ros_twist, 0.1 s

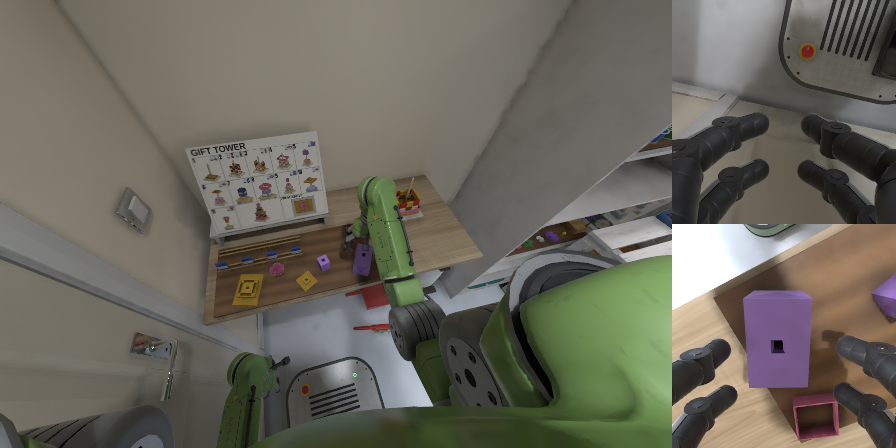R 453 -200 978, 0 3 -100, 41 91 2, 70, tips 18 -43 146, 18 43 146, -18 44 146, -18 -43 146. L 195 191 690, 0 0 -100, -98 -20 0, 21, tips 18 18 146, 18 -18 147, -18 -18 147, -18 18 147. Base. Head -14 53. Camera 102 -18 1621, 58 -14 -80, -24 -97 0

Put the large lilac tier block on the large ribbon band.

right_twist: {linear: {x: -0.015, y: -0.007, z: -0.073}, angular: {x: -0.10, y: -0.06, z: -0.09}}
right_gripper: {position: 0.071}
right_thumb: {thumb_x: 0.000, thumb_y: 0.000, thumb_z: 0.000}
right_index: {index_x: 0.000, index_y: 0.000, index_z: 0.000}
right_middle: {middle_x: 0.000, middle_y: 0.000, middle_z: 0.000}
right_ring: {ring_x: 0.000, ring_y: 0.000, ring_z: 0.000}
left_twist: {linear: {x: 0.000, y: 0.000, z: 0.000}, angular: {x: 0.00, y: 0.00, z: 0.00}}
left_gripper: {position: 0.021}
left_thumb: {thumb_x: 0.000, thumb_y: 0.000, thumb_z: 0.000}
left_index: {index_x: 0.000, index_y: 0.000, index_z: 0.000}
left_middle: {middle_x: 0.000, middle_y: 0.000, middle_z: 0.000}
left_ring: {ring_x: 0.000, ring_y: 0.000, ring_z: 0.000}
cmd_vel: {linear: {x: 0.000, y: 0.000}, angular: {z: 0.00}}
head: {pan: 0.00, tilt: 0.00}
